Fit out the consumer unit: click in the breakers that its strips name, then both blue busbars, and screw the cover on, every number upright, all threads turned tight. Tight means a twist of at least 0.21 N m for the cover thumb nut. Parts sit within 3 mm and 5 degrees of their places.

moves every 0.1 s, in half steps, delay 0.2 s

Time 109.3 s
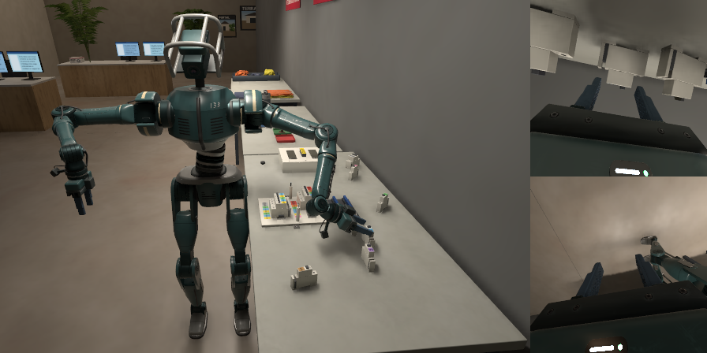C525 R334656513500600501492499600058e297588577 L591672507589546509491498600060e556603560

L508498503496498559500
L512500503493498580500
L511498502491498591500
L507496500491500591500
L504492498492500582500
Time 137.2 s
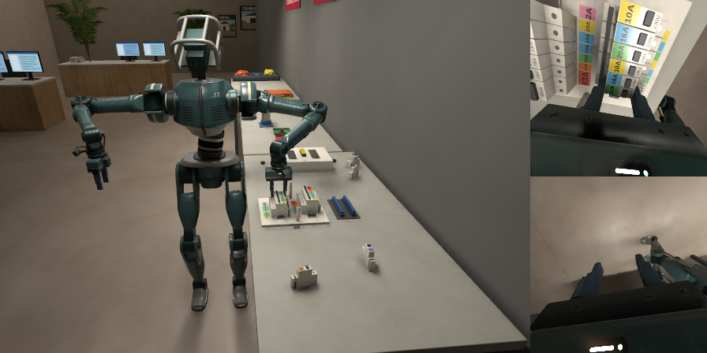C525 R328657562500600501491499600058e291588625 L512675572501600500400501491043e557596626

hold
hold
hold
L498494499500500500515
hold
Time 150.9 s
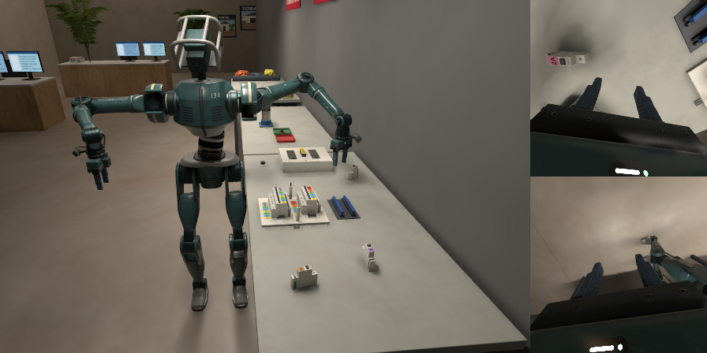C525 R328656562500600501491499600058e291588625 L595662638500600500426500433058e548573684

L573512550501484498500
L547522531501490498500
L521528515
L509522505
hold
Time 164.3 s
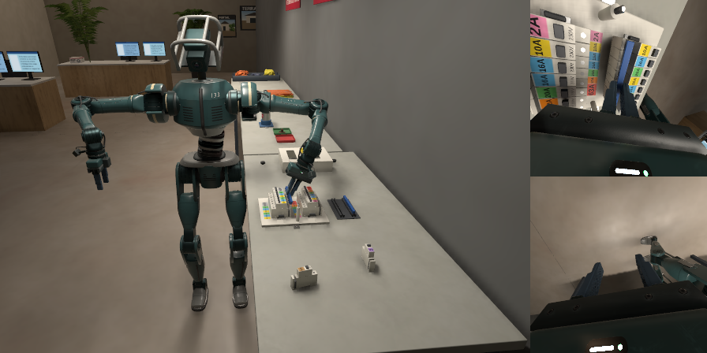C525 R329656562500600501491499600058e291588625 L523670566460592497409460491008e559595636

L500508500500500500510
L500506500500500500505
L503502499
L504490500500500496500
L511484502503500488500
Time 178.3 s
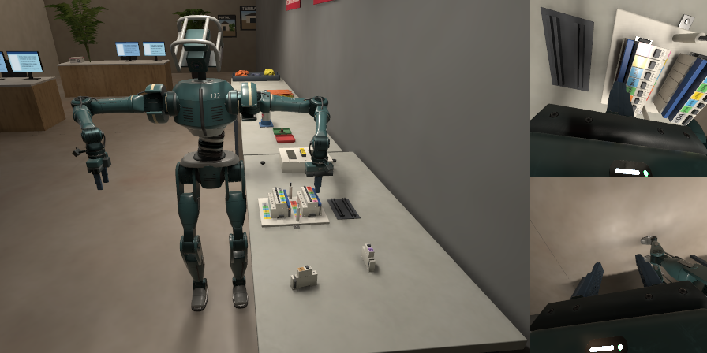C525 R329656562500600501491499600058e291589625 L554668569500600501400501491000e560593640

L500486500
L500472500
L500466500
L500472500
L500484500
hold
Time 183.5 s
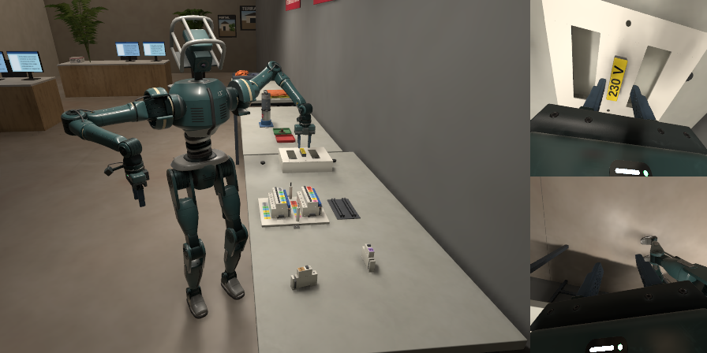C525 R379656527499600501442499582058e314589563 L552664699500600501600500507044e508564739

L495516497500500500500
L491532495
L493538496
L498534499502500501468
L500522500
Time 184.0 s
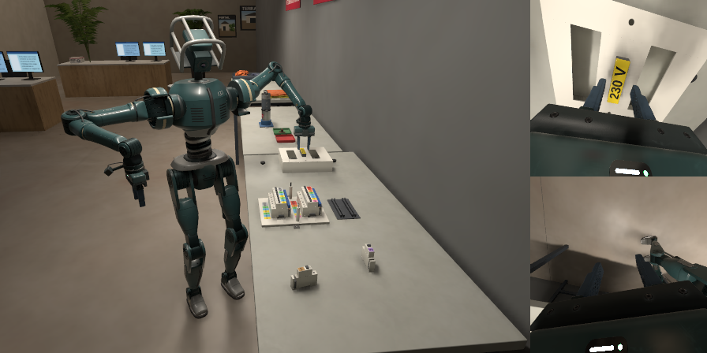C525 R379656526499600501442499582058e314589563 L551669698500600501600500507044e511566737

L500512500
hold
hold
hold
hold
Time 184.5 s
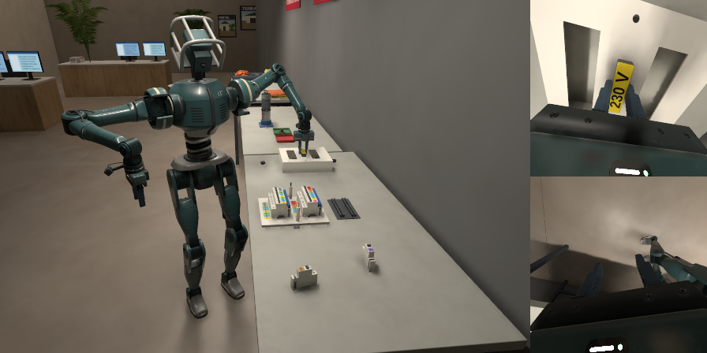C525 R379656526499600501442499582058e314589563 L551673698500600502600500507023e513567736

hold
L500476500
L501450498
L500420493499504497500e458476519
L495398481499514497500e453476518
L492396453500532500500e473484509
L486412423500552500500e502498497
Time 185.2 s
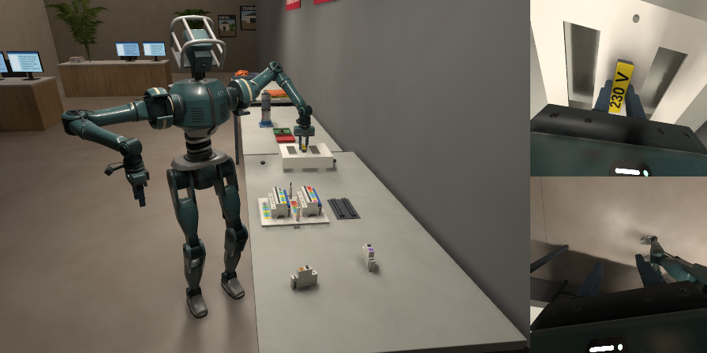C525 R379656527499600501442499582058e314589563 L551664698500600502600500506023e508564739

L482440395500570500500e537518485
L478470383500578500500
L478488376499582502500
L478496376499584502500
L477498373497584501500
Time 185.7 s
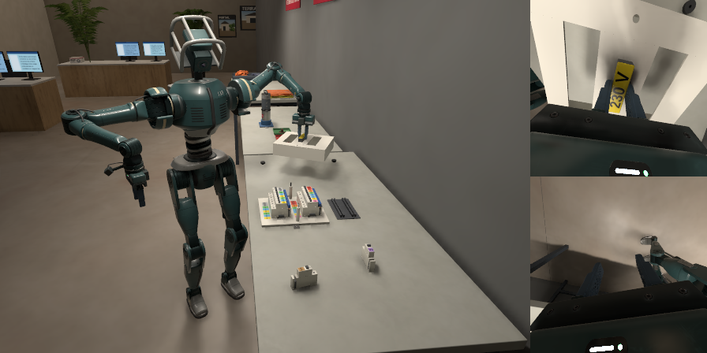C525 R379656527499600501442499582058e314589563 L547644676500600503590501456023e512565736

L477498373497584501500
L477496370497584501500
L477496373498582499500
L477496373498584499500e556586372
L476496372497586501500
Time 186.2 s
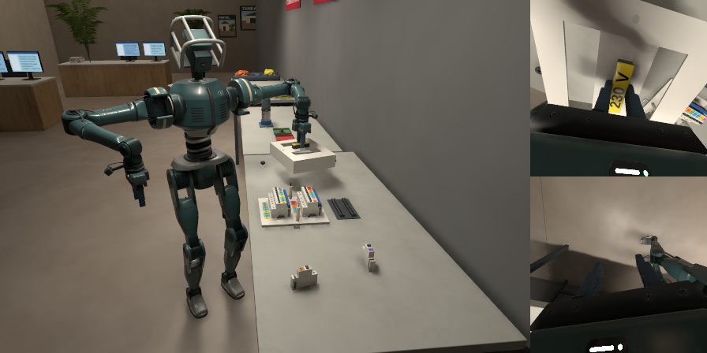C525 R379656527499600501442499582058e314589563 L541644639500600502524502403023e540592709

L476496372499584502500
L476498372499584502500
L476498372497584501500e502522367
L476496375497584501500e495496375
L476496375498584499500e486490378
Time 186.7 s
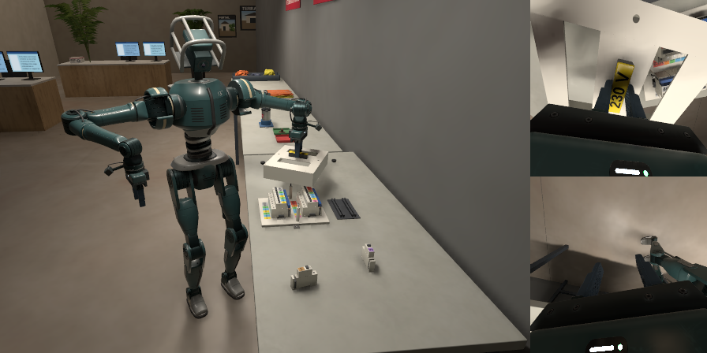C525 R379656526499600501442499582058e314589563 L535644605500600503447502415023e546606672

L478496376497584501500e476488382
L479498386497576501500
L483498405497562501500
L488504432497544501500
L493508458497528501500
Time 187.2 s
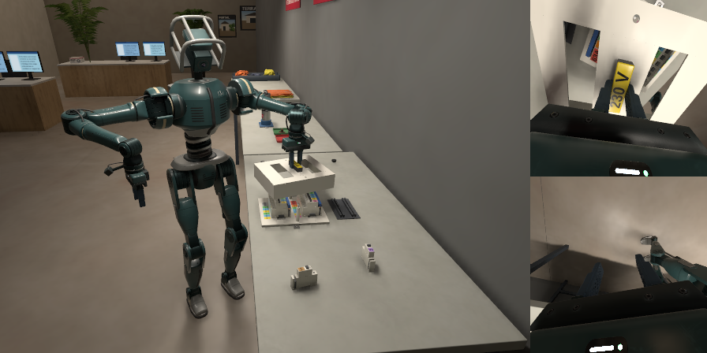C525 R379656526499600501442499582058e315588563 L529644574500600502403501474023e539603643

L498508480
L501502494500502500500
L500498500500500500500
hold
L502502501
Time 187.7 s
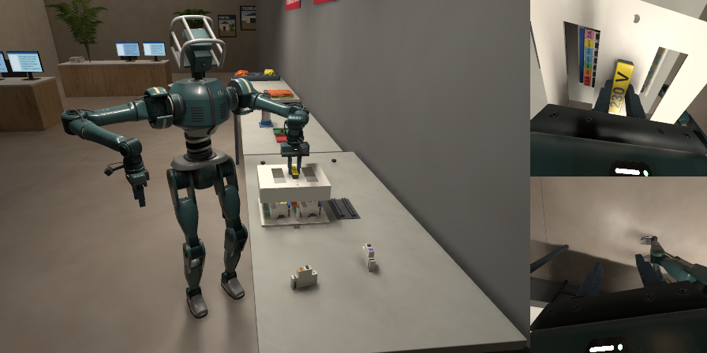C525 R379656526499600501442499582058e315588563 L528646566500600502400501492023e537602638

L505516503499498502500
L510534504497498501500
L508554503
L502566501
L500562500
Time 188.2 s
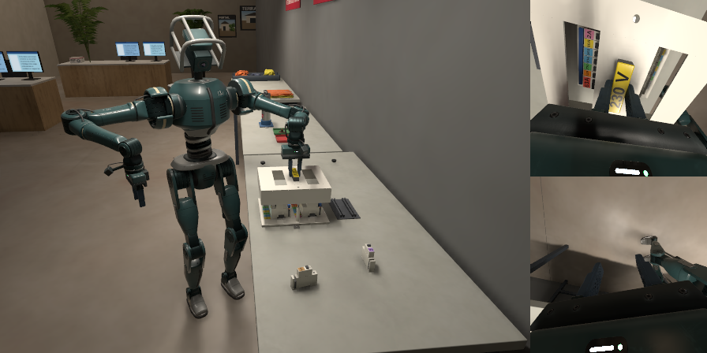C525 R379656526499600501442499582058e315588563 L529651566500600500400500491023e537605640

L498544499
L500518500
L499504502
L500496500
hold
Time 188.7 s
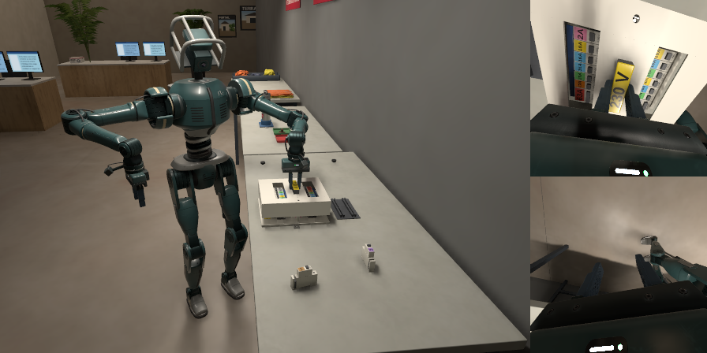C525 R379656526499600501442499582058e315588563 L529663566500600500400500491023e536610640

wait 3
L500494500
hold
hold
L500498500
hold
L498500499
L498504499
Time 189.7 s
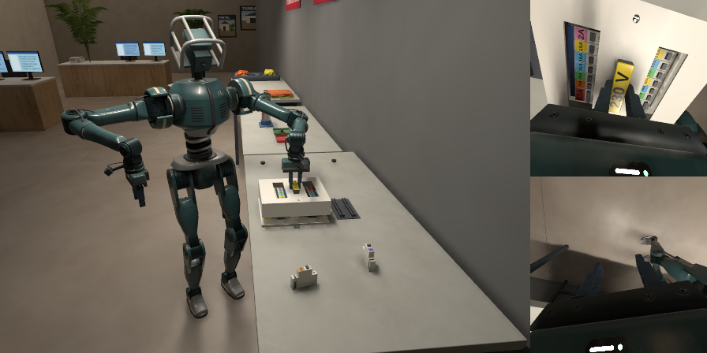C525 R379656526499600501442499582058e315588563 L529663566500600500400500491023e536610640

L497510501
L499514502
L500516500
L500518500
L498518499
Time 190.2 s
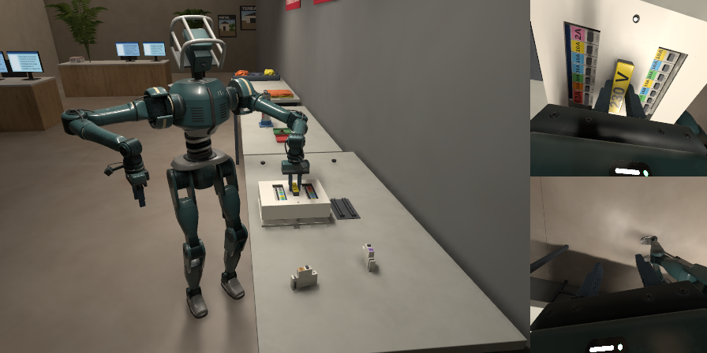C525 R379656526499600501442499582058e315588563 L529666566500600500400500491023e535611640

L498518499
L500512500
hold
hold
hold
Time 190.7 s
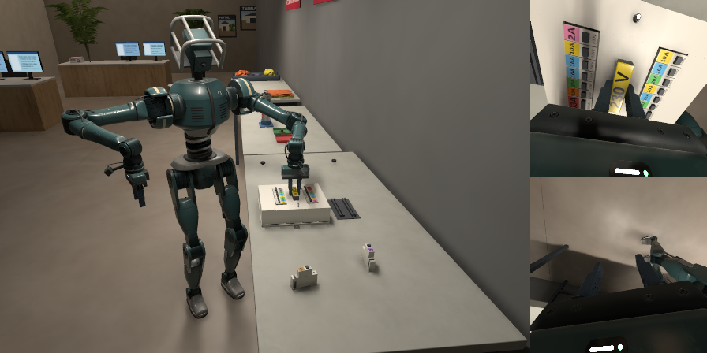C525 R379656526499600501442499582058e315588563 L529671566500600501400500491023e535613640

L500502500500500500521
hold
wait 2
L501496503
L503478507500496500500
L508458517500492500500
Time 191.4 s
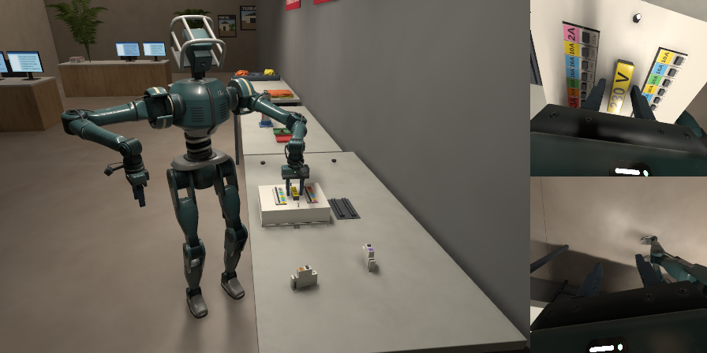C525 R379656526499600501442499582058e315588563 L529671566500600501400500491044e535613640

L523460550500482500500
L542474585500470500500
L553490608499462502500
L556496615499458502500
L557502617502456501500
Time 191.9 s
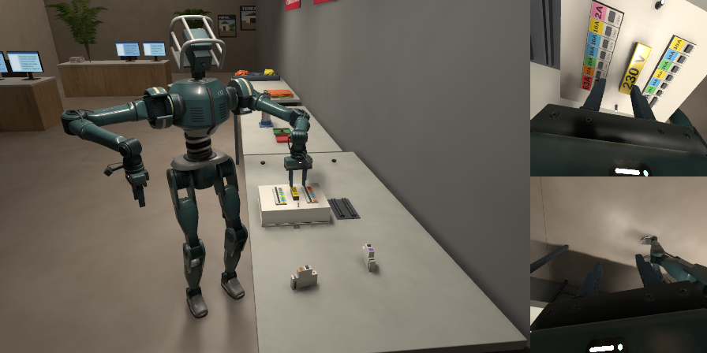C525 R379656526499600501442499582058e315588563 L535663579501600500403501475044e542610657

L558502618502456501500
L558502616502458501500
L560502617500458500500
L558500618500456500500
L557500617502456501500
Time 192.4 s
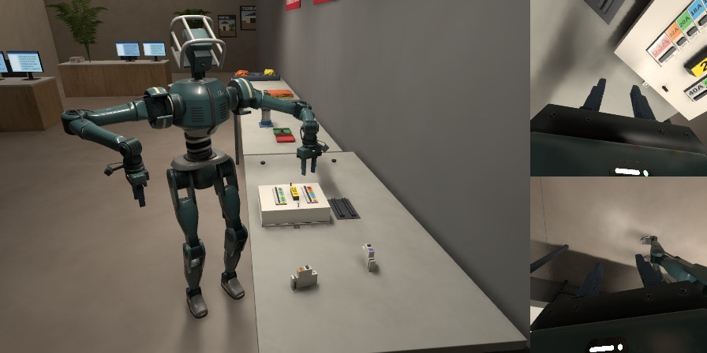C525 R379656526499600501442499582058e314588563 L551663611500600500421501439044e545604688

L560500617501456503500
L558502618500456500500
L557502617500458500500
L558502618500458500500
L560502617500458500500
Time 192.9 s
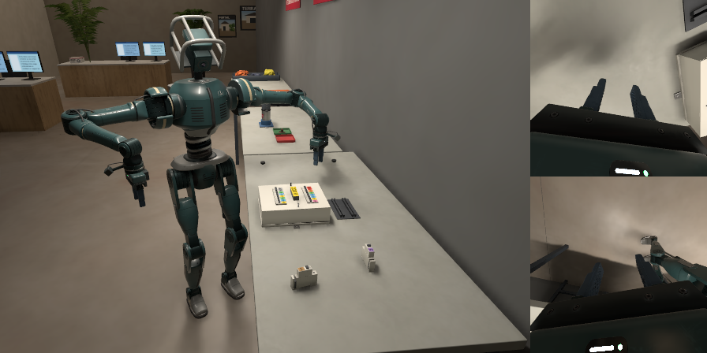C525 R379656526499600501442499582058e314588563 L565663639500600500448500415044e540594708

L558502616502458501500
L558500618500456500500
L558500618500456500500e479476527
L560500619500456500500e483486520
L559506614500458500500e492494509
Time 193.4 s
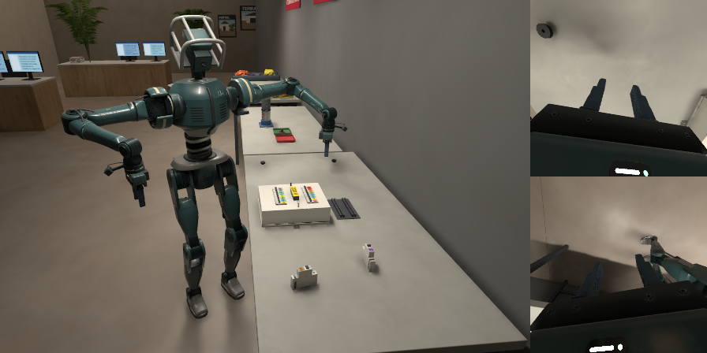C525 R379656526499600501442499582058e315588563 L582663674500600500490500401044e531580723

L554522614502460501500e500502500
L551540604500462500500e511516490
L538564575501472498500
L525578546501482498500
L511570521
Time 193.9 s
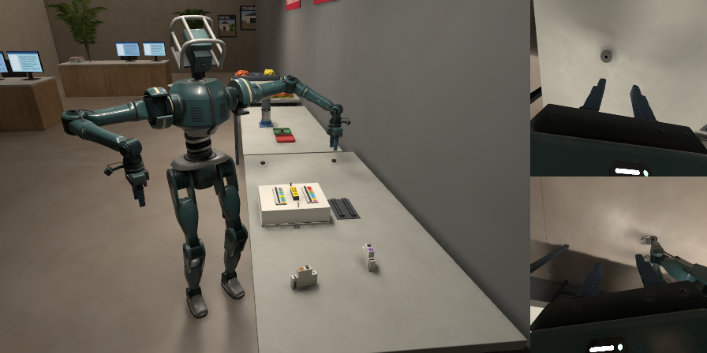C525 R379656527499600501442499582058e315588563 L596668703500600500527500404044e532583722

L505550508
L501526503
hold
hold
hold
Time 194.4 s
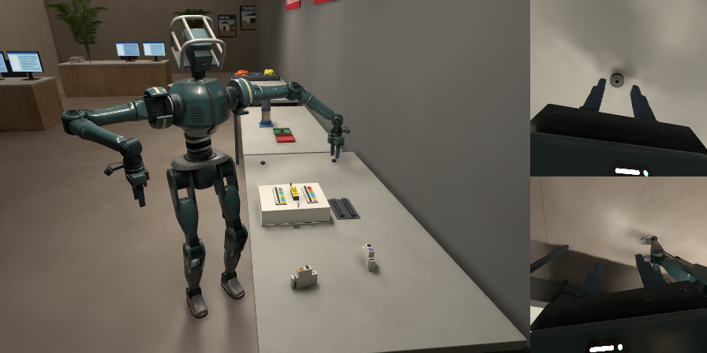C525 R379656526499600501442499582058e315588563 L598682708500600500531500405044e535588718

L499510502500522500500
L498520503500542500500
L496530502500538500500
L499532502501522498471
L500524500
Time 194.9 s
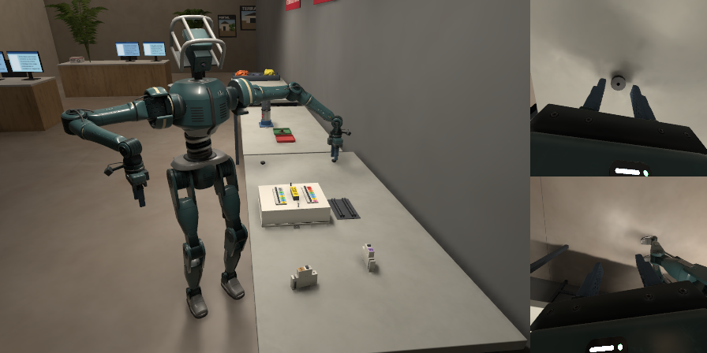C525 R379656526499600501442499582058e315588563 L598685708500600500511500401044e536590717

L498514499
L500506500500500500500
hold
hold
hold
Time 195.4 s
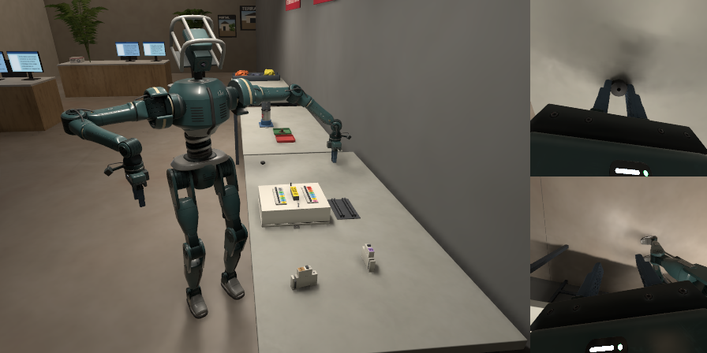C525 R379656526499600501442499582058e315588563 L598689708501600500507500400025e536592715

hold
L502478501
L502454501
L499426502
L498414499
L500410500
L500416500
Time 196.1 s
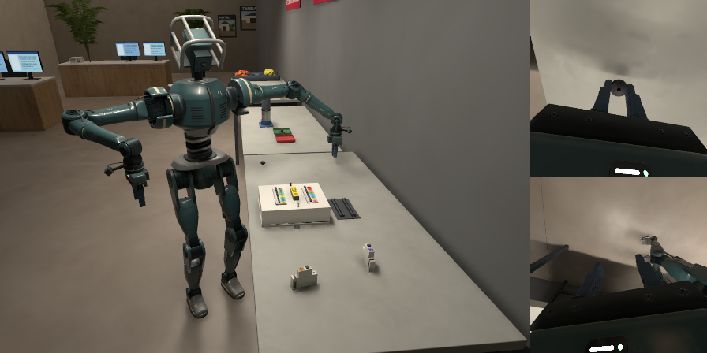C525 R379656527499600501442499582058e315588563 L598675708501600500507500400025e533584721

L500432500
L500452500
L502476501
hold
L500500500
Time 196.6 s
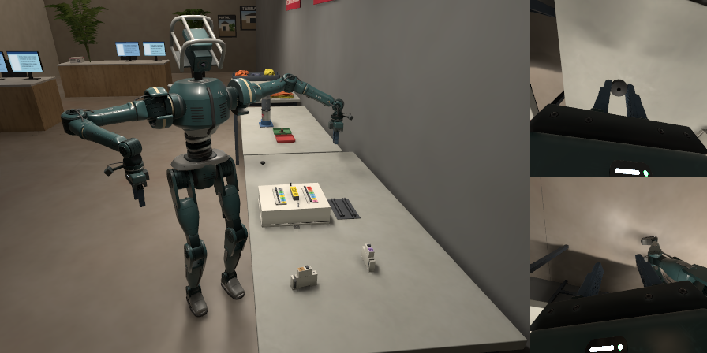C525 R379656526499600501442499582058e315588563 L598659708501600500507500400025e530578724

hold
hold
B501497504
B503492511
B506487520
B508482528
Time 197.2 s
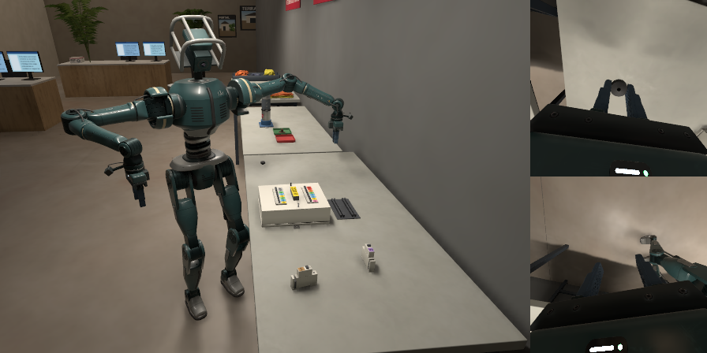C525 R379656526499600501442499581058e315588562 L597660709501600500508500400025e529578725

B510477535
B512472540
B514469546
B515467550
B516465553
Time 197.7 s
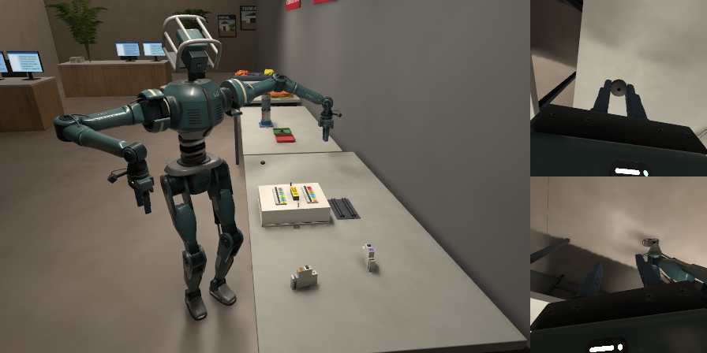C525 R390656509499600501431499572058e321588535 L580659721501600500522500402025e510578727

B517464555
B517464555
B516464554
B515466551
B514469547
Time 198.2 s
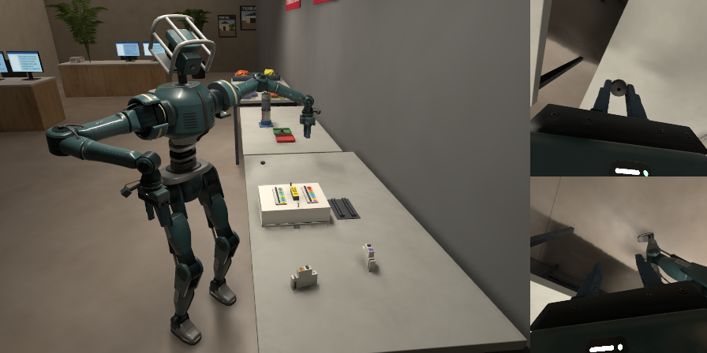C525 R410656488499600501418499557058e337588500 L553659734501600500541500409025e483578726

B513472543
B511475538
B509480531
B506485523
B504490515
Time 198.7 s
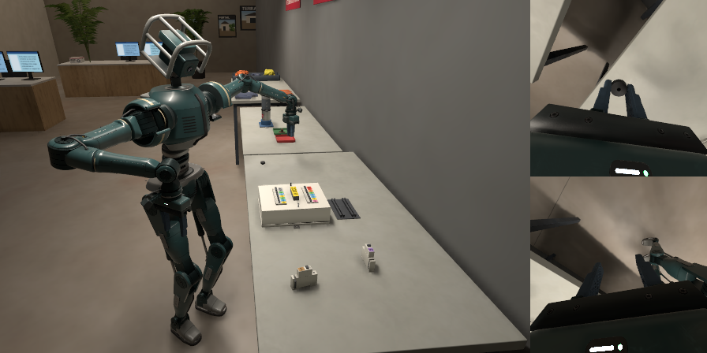C525 R427657475499600501410499544058e354588476 L532659740501600500554500416025e464578721

B502495507
hold
hold
hold
hold
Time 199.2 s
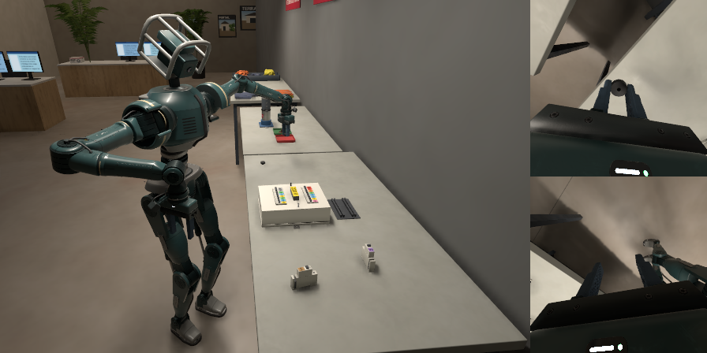C525 R430656473499600500409499541058e357588472 L528659741500600500556500417025e460578720

hold
L499490483500498500500
L500482462500494500500
L498486431500490500500
L498496405499486502500
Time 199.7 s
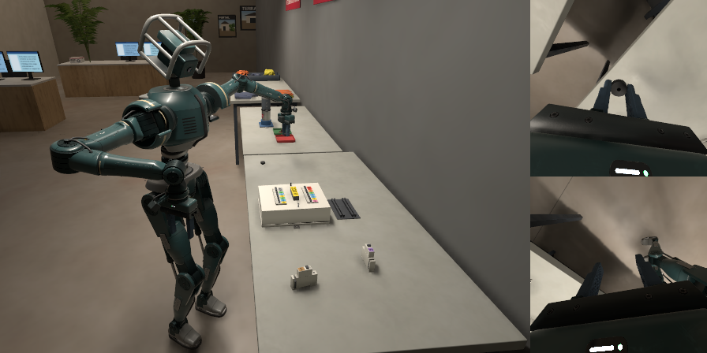C525 R430656473499600500409499541058e357588472 L528658738501600500557500418025e460578720

L497502383499482502500
L499502377500480500500
L496502373498480499500
L498502374497480501500
L498502374499480502500
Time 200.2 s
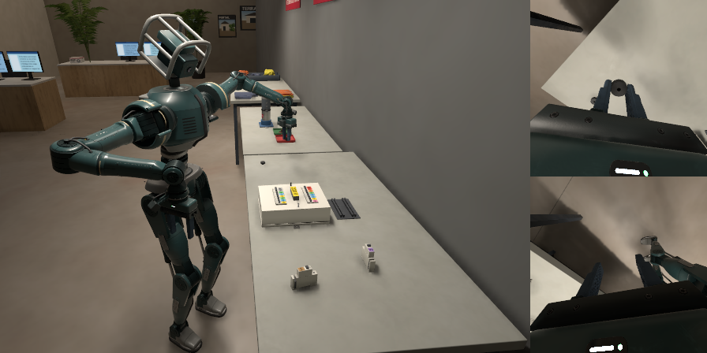C525 R430656473499600500409499541058e357588472 L527658707501600501570500429025e459575720

L498502374499480502500
L498502374499480502500
L498502374500480500500
L498502374500480500500
L498502374500480500500
